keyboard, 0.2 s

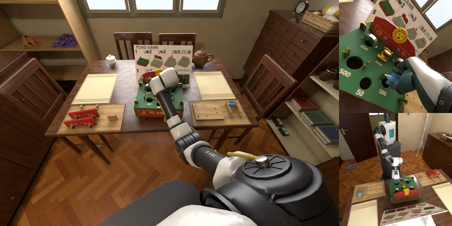R 8 547 603, 6 100 0, 4 0 100, 11, tips 15 31 124, 25 57 125, 6 57 125, -10 43 56, -22 42 51. Base. Head -30 48. Camera 684, 1 77 64, 100 -2 0

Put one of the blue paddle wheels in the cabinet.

> d1 f5 s1 x11
